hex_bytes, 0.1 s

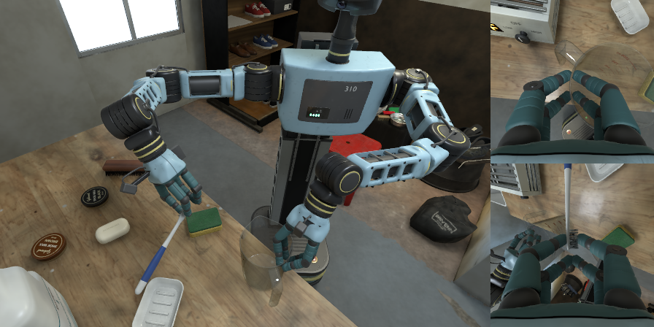R -110 461 362, 46 85 -25, -67 52 54, 9, tips 19 -12 130, 19 13 130, -19 5 129, -19 -5 129. L 105 541 278, -38 85 -37, -77 -7 63, 0, tips 18 7 131, 19 -7 131, -19 -7 131, -19 8 131. Camera 1577, 2 68 73, 100 -3 0

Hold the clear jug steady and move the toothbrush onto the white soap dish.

8408668AD77587977EFFF800800800800800800800800800800800800800800800800800800FFF800800800800800800800800800800800800
